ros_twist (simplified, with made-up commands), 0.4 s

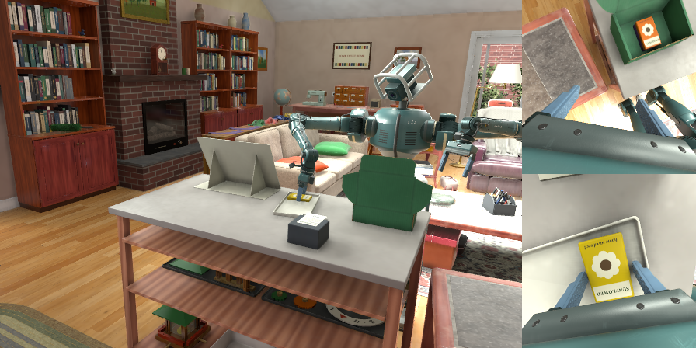R 433 -374 19, 3 -18 -98, -99 -11 -1, 80. L 367 266 212, 30 -20 -93, -56 -83 -1, 100. Base. Camera 2139 258 608, -86 -43 -26, -45 89 2

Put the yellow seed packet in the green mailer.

right_twist: {linear: {x: 0.000, y: 0.000, z: 0.001}, angular: {x: 0.00, y: 0.01, z: 0.00}}
right_gripper: {position: 0.074}
left_twist: {linear: {x: 0.000, y: 0.000, z: 0.000}, angular: {x: 0.00, y: 0.00, z: 0.00}}
left_gripper: {position: 0.100}
cmd_vel: {linear: {x: 0.000, y: 0.000}, angular: {z: 0.000}}
